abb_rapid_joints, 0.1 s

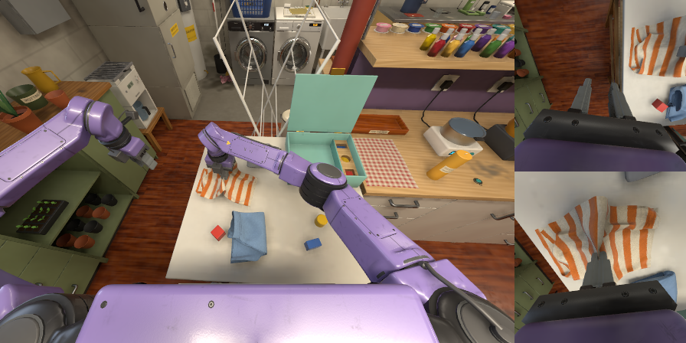R joints 73 -12 100 54 33 110 39, 509 131 73, 1 0 -100, -19 -98 0, 2. L joints 88 79 99 110 56 107 -22, 480 373 192, 13 -4 -99, -31 -95 -1, 33. Torso joints 806. Base. Head 0 55. Camera 122 0 651, 57 0 -82, 0 -100 0
T_ROB_R: MoveAbsJ [73.4,-11.8,99.7,54.1,33.1,110.4,39.4], vmax, fine, tool0;
T_ROB_R: g_MoveTo 2.3;
T_ROB_L: MoveAbsJ [87.6,79.5,98.6,110.2,55.5,107.5,-21.8], vmax, fine, tool0;
T_ROB_L: g_MoveTo 33.1;
Set_torso [806.2];
Set_base [0.0,0.0,0.0];
Set_head [-0.1,55.0];

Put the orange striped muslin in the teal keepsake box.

T_ROB_R: MoveAbsJ [75.4,-11.2,100.1,55.6,33.8,112.5,39.1], vmax, fine, tool0;
T_ROB_R: g_MoveTo 0.0;
Set_head [0.1,55.0];
